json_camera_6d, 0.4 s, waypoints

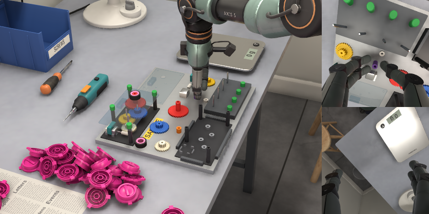R 233 -403 1419, 4 81 59, -83 35 -42, 126, tips 0 -75 146, 12 74 147, -12 74 147. L 93 -44 1234, 5 76 64, -15 64 -75, 17, tips 0 18 145, 12 -16 146, -12 -16 146. Base. Camera 735, -4 -81 -59
{"right": {"position": [0.233, -0.403, 1.419], "rotation": [0.550, 0.473, -0.689, -0.834, 0.352, -0.425], "gripper": 0.126, "thumb": [0.000, -0.075, 0.146], "index": [0.012, 0.074, 0.147], "middle": [-0.012, 0.074, 0.147]}, "left": {"position": [0.093, -0.044, 1.234], "rotation": [0.988, 0.059, -0.146, -0.149, 0.641, -0.753], "gripper": 0.017, "thumb": [0.000, 0.018, 0.145], "index": [0.012, -0.016, 0.146], "middle": [-0.012, -0.016, 0.146]}, "base": [0.000, 0.000, 0.000]}

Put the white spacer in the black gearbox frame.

{"right": {"position": [0.233, -0.403, 1.419], "rotation": [0.550, 0.473, -0.688, -0.834, 0.351, -0.425], "gripper": 0.126, "thumb": [0.000, -0.075, 0.146], "index": [0.012, 0.074, 0.147], "middle": [-0.012, 0.074, 0.147]}, "left": {"position": [0.092, -0.040, 1.238], "rotation": [0.988, 0.060, -0.145, -0.149, 0.642, -0.752], "gripper": 0.015, "thumb": [0.000, 0.016, 0.145], "index": [0.012, -0.014, 0.146], "middle": [-0.012, -0.014, 0.146]}, "base": [0.000, 0.000, 0.000]}
